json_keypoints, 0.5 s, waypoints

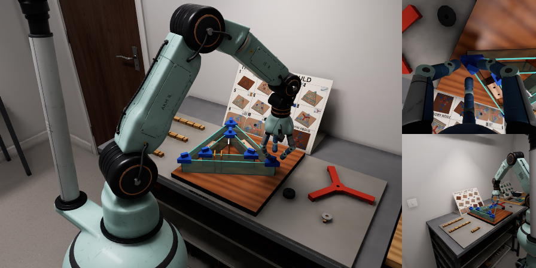R 444 -180 125, -2 2 -100, 1 100 2, 34, tips 0 -26 146, 21 13 147, -22 13 146. Base. Camera -403 -551 756, 66 54 -52, 61 -79 -5
{"arm": {"points": [447.1, -182.6, 244.8, 444.1, -206.9, 124.3, 444.9, -152.5, 125.6], "thumb": [0.0, -25.8, 146.2], "index": [21.4, 12.6, 146.7], "middle": [-21.7, 12.5, 146.4]}, "base": [0.0, 0.0, 0.000]}

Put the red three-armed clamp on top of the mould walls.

{"arm": {"points": [478.6, -280.4, 256.9, 458.9, -311.1, 136.7, 495.5, -246.3, 137.1], "thumb": [0.0, -34.3, 146.9], "index": [29.9, 17.2, 146.7], "middle": [-31.1, 18.0, 146.4]}, "base": [-0.1, -0.1, 0.000]}
